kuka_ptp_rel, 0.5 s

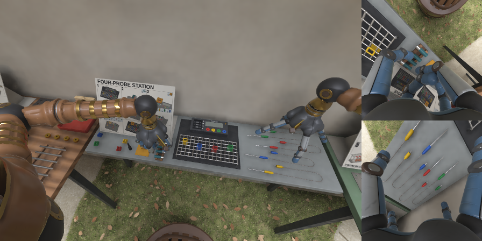R joints 70 86 -98 110 84 -84 40, 612 -409 135, 0 0 -100, 100 1 0, 195, tips 0 -110 179, 143 0 160, 0 108 179, -143 0 160. L joints 59 75 -104 131 69 -89 75, 489 202 77, 0 0 -100, -100 -2 0, 0, tips 0 -10 164, 43 0 179, 0 25 113, -43 0 179. Torso joints 386. Base. Camera 112 12 766, 63 11 -77, 17 -99 0

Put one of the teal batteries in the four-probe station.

R: GRIP(175.3)
R: SET_thumb({thumb_x 0.0, thumb_y 14.1, thumb_z 0.1})
R: SET_index({index_x 1.3, index_y 0.0, index_z -1.1})
R: SET_middle({middle_x 0.0, middle_y -12.7, middle_z 0.2})
R: SET_ring({ring_x -1.2, ring_y 0.0, ring_z -1.1})
L: PTP_REL {A1 -0.68, A2 -1.70, A3 -2.30, A4 -0.04, A5 -2.76, A6 0.44, A7 1.30}
